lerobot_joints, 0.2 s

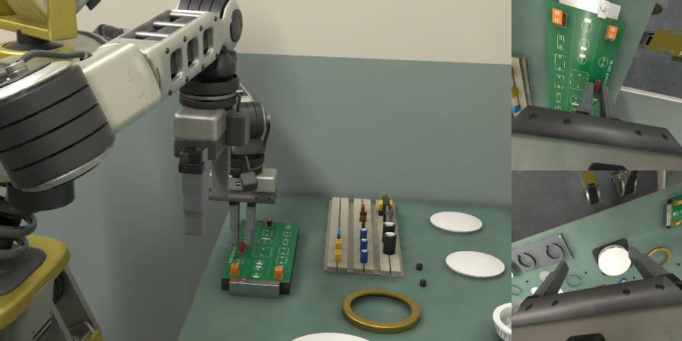R joints 112 45 -86 126 -66 96 -97, 313 -137 1070, 0 0 -100, 0 100 0, 110. L joints 44 76 -66 139 68 -85 157, 270 262 850, 0 0 -100, -100 -8 0, 13. Torso joints 399. Base. Camera 527 -961 1411, -18 93 -33, 98 20 2
{"right_j1.pos": 112.3, "right_j2.pos": 44.8, "right_j3.pos": -86.3, "right_j4.pos": 125.6, "right_j5.pos": -65.7, "right_j6.pos": 96.3, "right_j7.pos": -97.4, "right_grip.pos": 100, "left_j1.pos": 44.1, "left_j2.pos": 75.6, "left_j3.pos": -65.6, "left_j4.pos": 139.0, "left_j5.pos": 67.7, "left_j6.pos": -84.7, "left_j7.pos": 156.5, "left_grip.pos": 12, "t1.pos": 398.6, "forward.pos": 0.0, "left.pos": 0.0, "turn_left.pos": 0.0}

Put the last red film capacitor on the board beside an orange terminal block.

{"right_j1.pos": 112.3, "right_j2.pos": 44.8, "right_j3.pos": -86.3, "right_j4.pos": 125.5, "right_j5.pos": -65.7, "right_j6.pos": 96.3, "right_j7.pos": -97.4, "right_grip.pos": 100, "left_j1.pos": 45.7, "left_j2.pos": 77.2, "left_j3.pos": -63.9, "left_j4.pos": 138.4, "left_j5.pos": 71.0, "left_j6.pos": -85.3, "left_j7.pos": 154.3, "left_grip.pos": 12, "t1.pos": 398.6, "forward.pos": 0.0, "left.pos": 0.0, "turn_left.pos": 0.0}
